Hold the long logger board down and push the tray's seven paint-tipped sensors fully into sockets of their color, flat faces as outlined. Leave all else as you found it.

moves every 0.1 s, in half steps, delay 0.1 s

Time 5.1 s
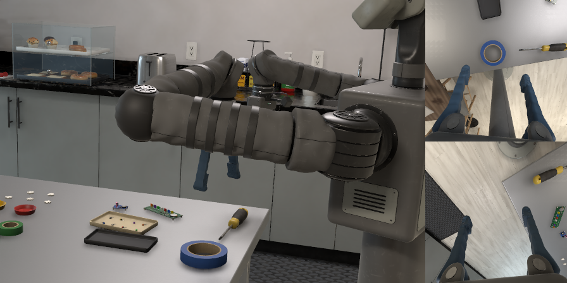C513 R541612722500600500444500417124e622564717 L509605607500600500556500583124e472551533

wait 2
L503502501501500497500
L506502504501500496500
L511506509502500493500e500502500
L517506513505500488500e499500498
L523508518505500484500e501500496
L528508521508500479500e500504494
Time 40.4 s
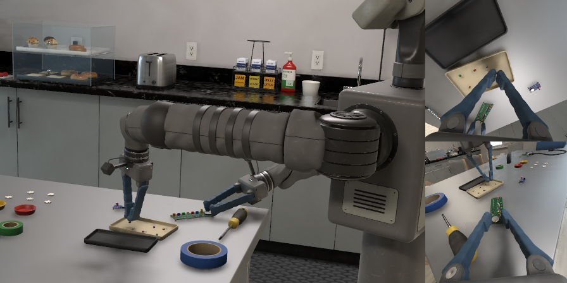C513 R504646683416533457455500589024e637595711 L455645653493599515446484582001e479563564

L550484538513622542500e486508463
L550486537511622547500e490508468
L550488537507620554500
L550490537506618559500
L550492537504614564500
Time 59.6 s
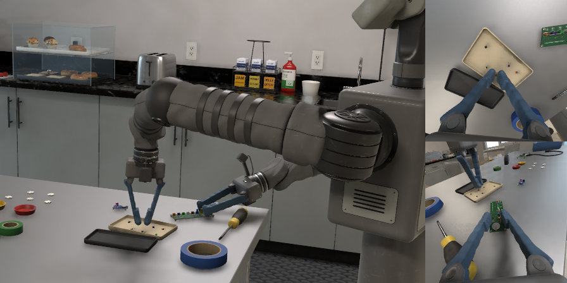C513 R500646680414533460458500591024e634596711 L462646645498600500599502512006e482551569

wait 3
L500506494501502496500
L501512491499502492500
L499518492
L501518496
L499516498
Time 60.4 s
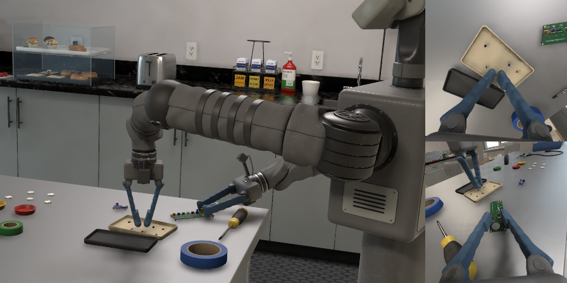C513 R500646680414533460458500591024e634596711 L462647644501600500599499511006e481553568

L500512500
L500512500
L500510500
L500510500
L500508500
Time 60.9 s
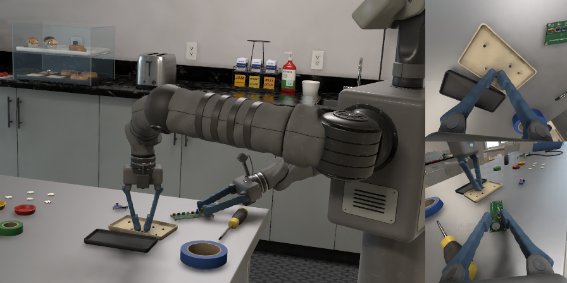C513 R500646680414533460458500591024e634596711 L462650643501600500599499511006e481555568

L500506500
hold
hold
L500506500500500500494
hold
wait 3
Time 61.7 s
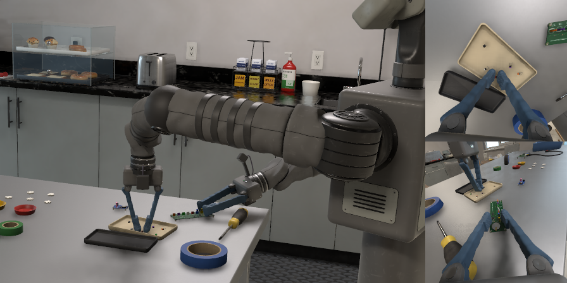C513 R500646680414533460458500591024e634596711 L462651643501600500599499511002e481556568

hold
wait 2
L502506499500520500500
L503506501500542500500
L505506503500570500500
L505504503500588500500e497518497
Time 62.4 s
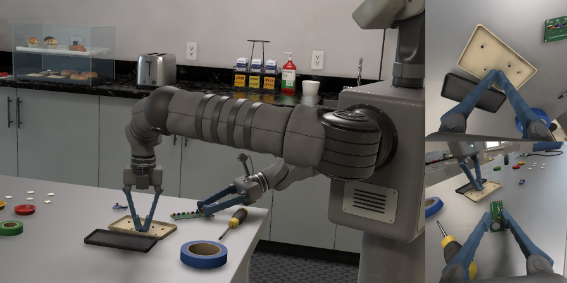C513 R500646680414533460458500591024e634596711 L462650644501600500600499502000e481556568

L505504503500594500500e496518495
L504504501500586500500e496516495
L504504501500560500500e499512496
hold
hold
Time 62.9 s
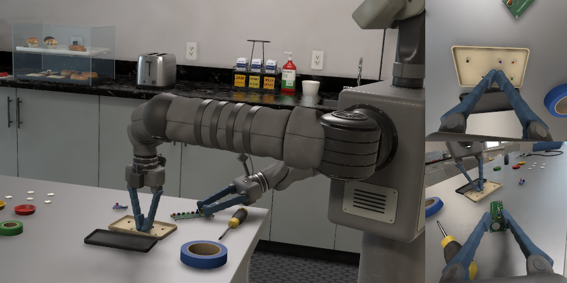C513 R500646680414533460458500591024e634596711 L463650644501600499584499446000e481559567

hold
hold
L500504500499500498510
hold
hold
L500502500
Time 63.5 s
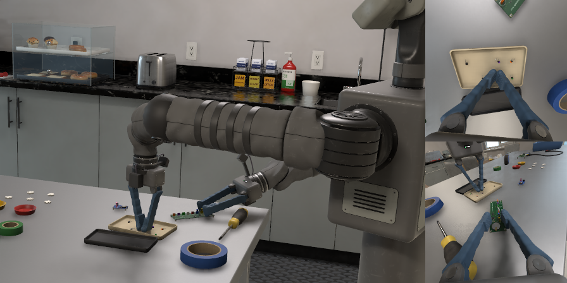C513 R500646680414533460458500591024e634596711 L463650644501600499581498442000e481560568

L499498498
L499492498500500500492
L499482498
L503476503503500503500
L506474506504498505500
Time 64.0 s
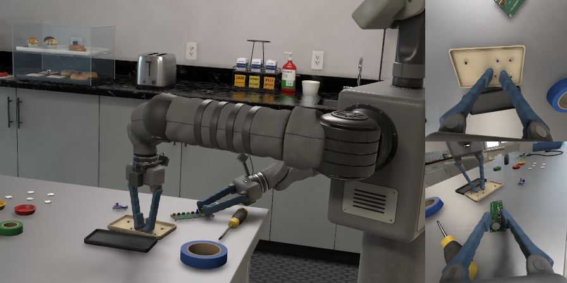C513 R500646680414533460458500591024e634596711 L463649644501600499581498442016e481559567

L504480507504498505500
hold
hold
hold
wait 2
L496504495500498500500
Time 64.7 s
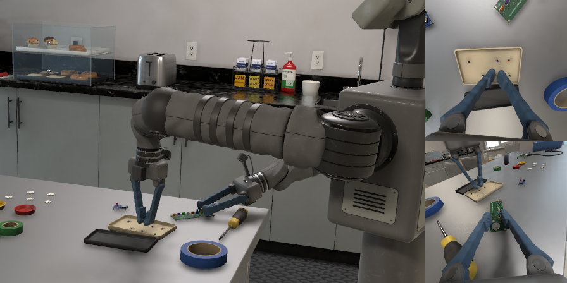C513 R500646680414533460458500591024e634596711 L464646645499600501582502442005e480556566

L493508490500494500500
L487510485500492500500
L487512485499490498500
L491512490
L496514495
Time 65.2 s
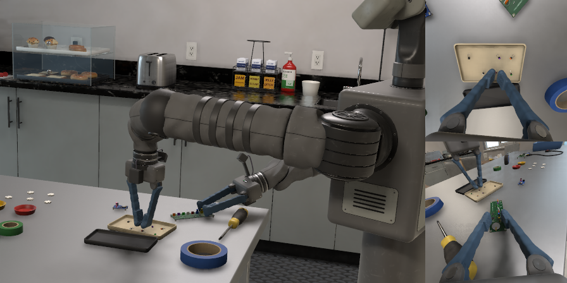C513 R500646680414533460458500591024e634596711 L462648643499600501585501447005e479557564

L499514498
L500514500
L500512500
L500510500
L500508500
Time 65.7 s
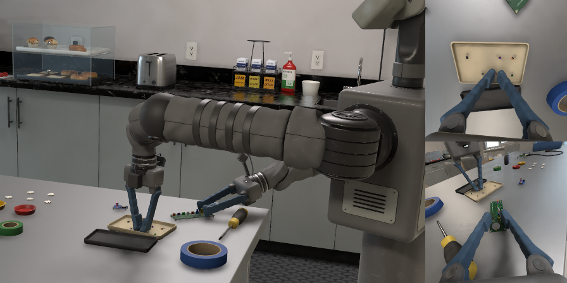C513 R500646680414533460458500591024e634596711 L462650642499600501585501447005e479559565

L498508501
hold
hold
hold
L500506500500500500494
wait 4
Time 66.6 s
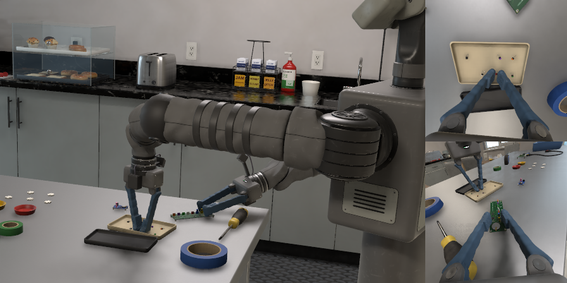C513 R500646680414533460458500591024e634596711 L461651642499600501585501447004e479559565

hold
hold
hold
R500506500 L499498498508500504500
R501508502 L500488500515500508500
R501512502 L506474506528502514500e478468440
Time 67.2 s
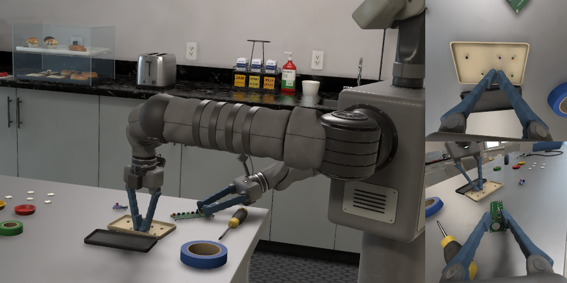C513 R500646680414533460458500591024e634596711 L461650642498600503585503447001e479559564

R501516502 L517462522535508518500
L538460547540520521500
L555462573540532525500
L564468589539540529500
L568472594538542534500
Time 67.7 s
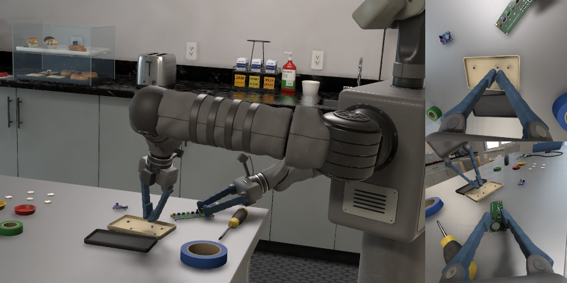C513 R500646680414532460458500591024e634597710 L468643651486595529575529441001e475554553

L568480594538542538500
L569486596534542541500
L569494597533540544500
L567500596533536544500
L556508575538526540500
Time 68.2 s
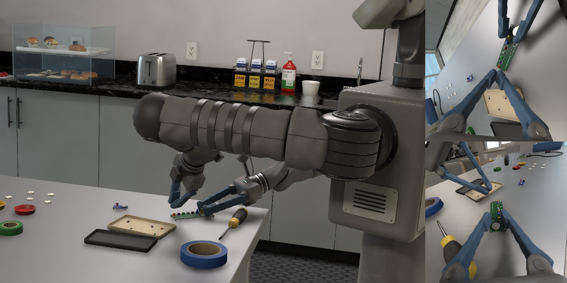C513 R500646680414532460458500591024e634597710 L482640671474578557542562434000e477558558

L537516549540514533500
L520520523544506526500
L507522508545502521500e505618458
L502520499539500517500
L499518496531500513500
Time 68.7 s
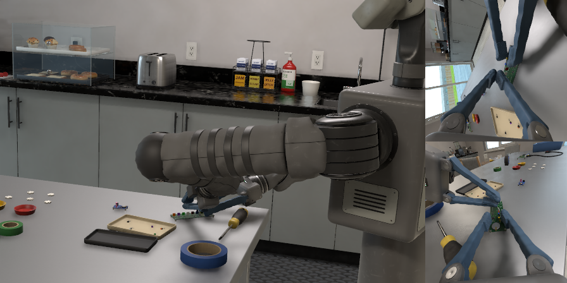C513 R500646680414532460458500591024e634597710 L489643679466552578521586453000e478578558

L499512496520498508500
hold
hold
hold
L498502501500500500500
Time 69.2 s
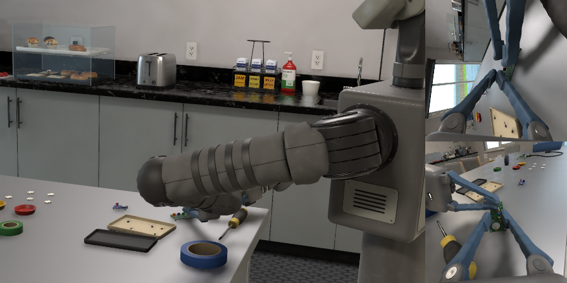C513 R500646680414532460458500591024e634597710 L489644678463541583517591463000e480589553

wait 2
L500506500
L500508500
L501510502
L501508502
L500508500
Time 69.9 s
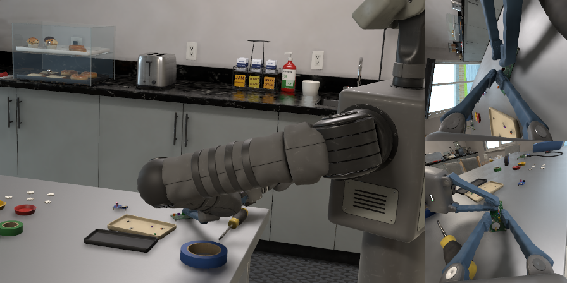C513 R500646680414532460458500591024e634597710 L489646678463541583517591463000e480590553

L500508500
L500508500
L500508500
hold
hold
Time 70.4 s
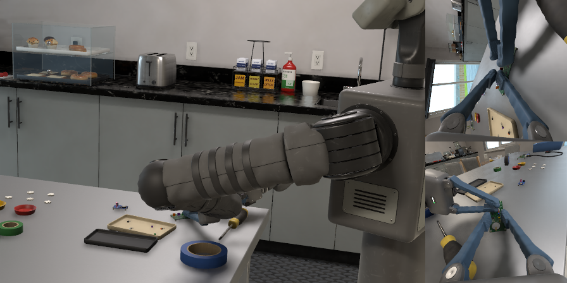C513 R500646680414532460458500591024e634597710 L490647678463541583517591463000e481591553

hold
hold
L498502501500500500510
L498502501500500500504
L498500501493500498500
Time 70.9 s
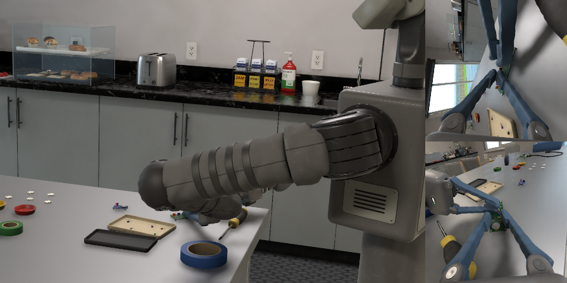C513 R500646680414532460458500591024e634597710 L490647678463541583517591463002e481591553

L498496501480500492500
L499502498463500484500
L501498497447496479500e494372567
L503498497434494477500
L504498499427494475500
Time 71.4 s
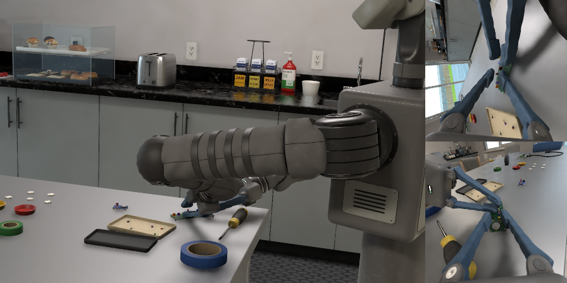C513 R500646680414532460458500591024e634597710 L489647678466560572525580445010e479580558

L503498501425492476500e543400600
L503496503425492476500e552462597
L508500504425494476500e566502601
L509502503427496475500
L509506503432498478500
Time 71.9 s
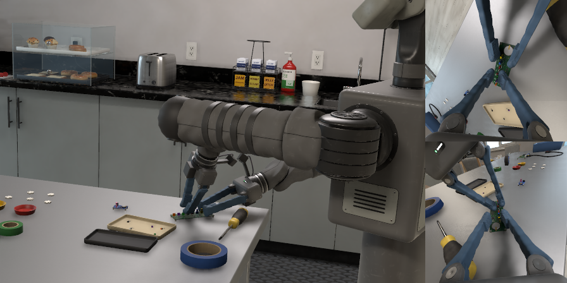C513 R500646680414532460458500591024e634597710 L489646678476593528538536415010e487562579

L509506503443500480500
L509508501458500486500
L504510501474500492500
L500510500
hold
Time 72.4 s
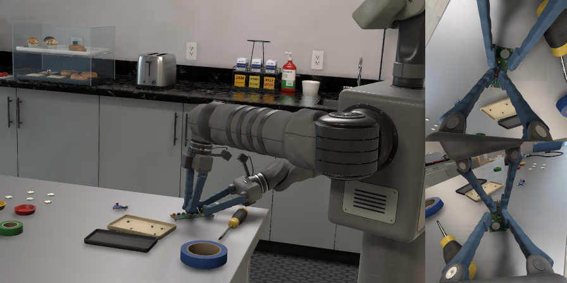C513 R500646680414532460458500591024e634597710 L491648679488599495540500408010e507567600

hold
hold
L498502501
L497502499
hold
hold
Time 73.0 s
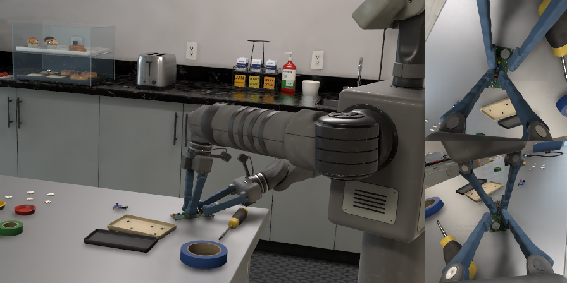C513 R500646680414532460458500591024e634597710 L491649678487599494540500408010e509568601

hold
L500500500500498500496
hold
hold
L498502501
hold
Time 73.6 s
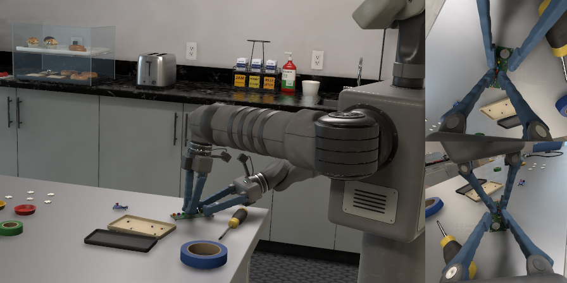C513 R500646680414532460458500591024e634597710 L491649678487599494541500409003e509568601

L498498501
L498492501
L498486501
L498480501500498500500
L500482500504482499500
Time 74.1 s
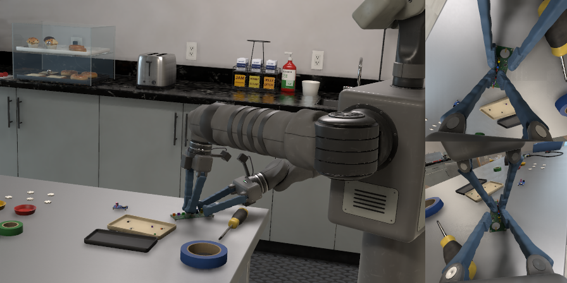C513 R500646680414532460458500591024e634597710 L491648678487599494541500409003e509568601

L503486501508458498500
L501488502512422498500
L501490502513392496500e494480496
L503492501515374495500e494478496
L501494502515366493500e492480494
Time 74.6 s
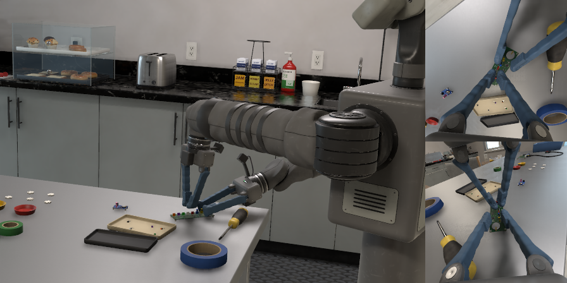C513 R500646680414532460458500591024e634597710 L491644678491600496578505438003e506564599

L503496501512364492500e492484494
L501498502510364491500e494486496
L503498501507364489500e494486496
L503500501505364490500e494490494
L501500504503364489500e491500492
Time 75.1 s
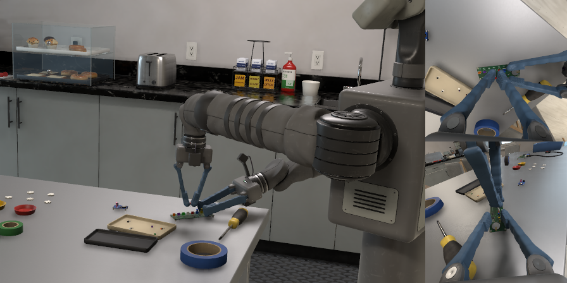C513 R500646680414532460458500591024e634597710 L491643679498600499597502523003e505561599

L503500503502364487500e489504491
L503502503500364485500e489510491
L503502503498364486500
L501504502495364485500e491510492
L501504502493368483500e491508492
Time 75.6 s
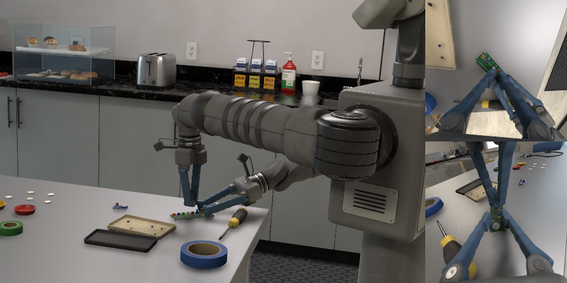C513 R500646680414532460458500591024e634597710 L492643679507600503533495594003e504562597

L500506500493392485500
L501508502494424489500
L501512502496458495500e497514497
L501516502e499520498
L500514500
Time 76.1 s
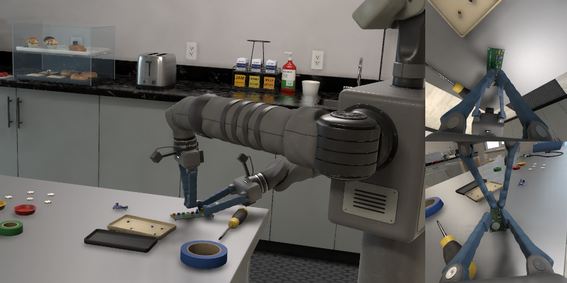C513 R500646680414532460458500591024e634597710 L492645679513599506462500592003e502563596

hold
hold
hold
L501506502
L501510502
L501512502
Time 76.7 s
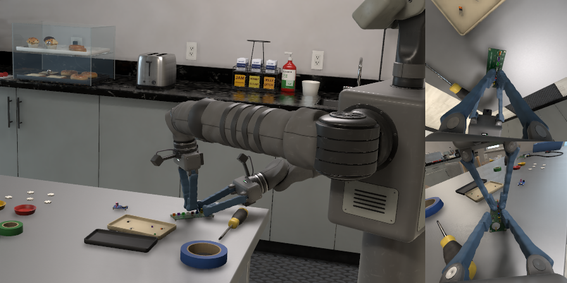C513 R500646680414532460458500591024e634597710 L492646679513599506460500592003e502565596

L501508502500498500500
L499506503
L499506503
hold
L500504500
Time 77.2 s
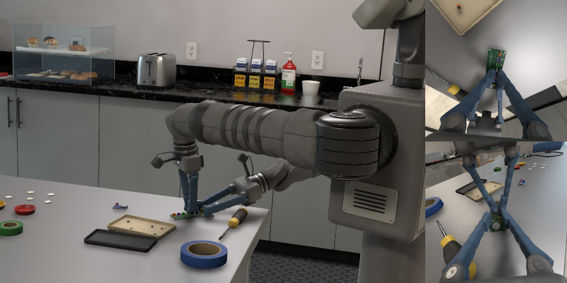C513 R500646680414532460458500591024e634597710 L492648680513599506459500591003e503567596

hold
hold
hold
L500506500
L500508500
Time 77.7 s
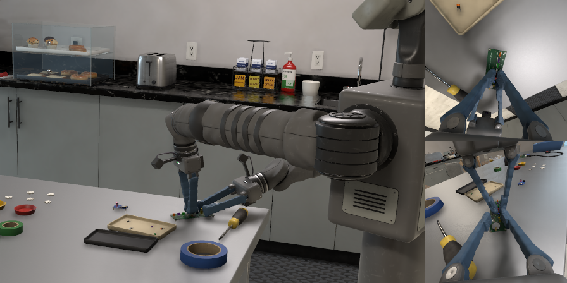C513 R500646680414532460458500591024e634597710 L493648679513599506459500591003e503567596

L498514501
L499516503
hold
hold
L498508501
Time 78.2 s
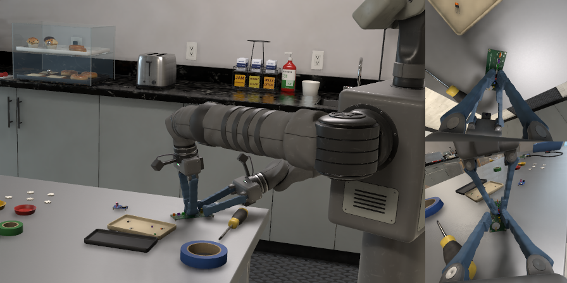C513 R500646680414532460458500591024e634597710 L493650679513599506459500591003e503568597

hold
hold
L498502501
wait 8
L500500500500500500505
hold
